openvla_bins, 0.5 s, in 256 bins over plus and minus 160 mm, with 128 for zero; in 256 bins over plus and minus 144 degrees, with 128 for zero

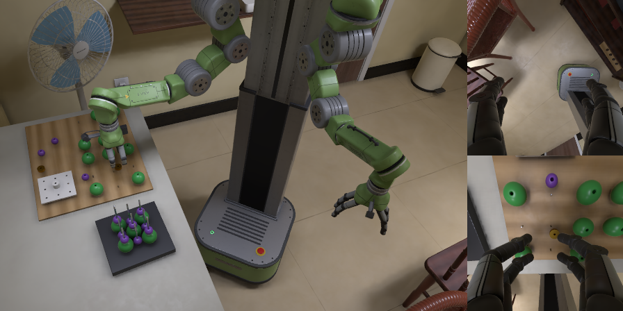R -405 6 1402, -7 67 74, -41 -70 59, 40, tips 18 -28 147, 18 28 147, -18 28 147, -18 -28 146. L 382 189 1233, -8 67 74, -93 -33 19, 126, tips 18 74 147, 18 -74 147, -18 -74 147, -18 74 147. Base. Camera 1993, 8 -67 -74

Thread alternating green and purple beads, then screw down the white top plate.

90 178 96 128 128 128 81 128 128 128 128 128 128 128 128 128 128 128 128 128 128 128 128 128 128 255 128 128 128 128 128 128 128 128 128 128 128 128 128 128 128
